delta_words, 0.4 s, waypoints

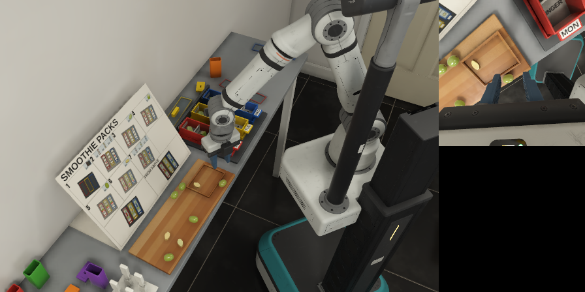R 4 1060 861, 0 100 0, 86 0 51, 37. Base. Camera 2003, 0 75 66, 100 0 0

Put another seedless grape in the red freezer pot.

R right 6 down 31 near 35 ccw 16 B500500500
